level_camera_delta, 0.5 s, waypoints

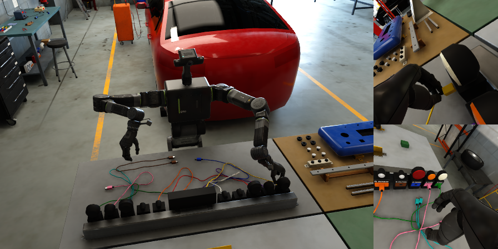R -318 971 1193, 11 99 -8, -52 -2 -85, 44, tips 15 17 124, 23 76 125, 7 76 126, -10 41 66, -21 39 60. L 457 1140 1141, 3 99 -13, -99 1 -16, 0, tips 12 -39 125, 24 -53 125, 7 -50 126, -10 -41 57, -21 -41 52. Base. Camera 1191, -2 55 84, 100 3 0

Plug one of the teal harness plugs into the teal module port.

R500499501500500500501t500500500i501500500m500499499r500500500l500501500 L497496485499501500500t509459478i495519491m497521486r499499498l500500500 B500500501
